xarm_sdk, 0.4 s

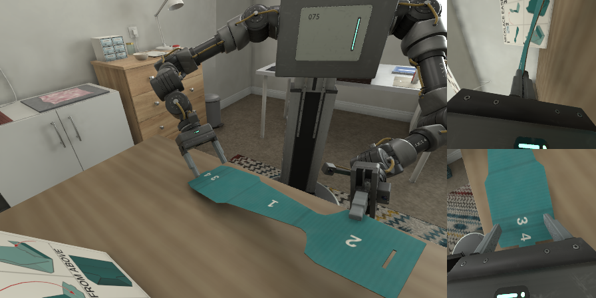R 540 -332 853, 42 55 -72, 80 -61 0, 89. L 723 11 915, 92 -38 6, 14 19 -97, 1. Camera 1060 -144 1253, -82 -23 -53, -24 97 -4
right.set_servo_cartesian([540.2, -332.4, 853.0, 179.7, -44.2, 52.9])
right.set_gripper_position(687)
left.set_servo_cartesian([722.9, 10.6, 915.4, -86.6, 12.9, -111.7])
left.set_gripper_position(8)

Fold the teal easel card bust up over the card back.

right.set_servo_cartesian([526.2, -351.0, 844.3, 180.0, -44.8, 52.7])
left.set_servo_cartesian([723.6, 10.8, 914.7, -86.6, 12.9, -111.7])
left.set_gripper_position(1)
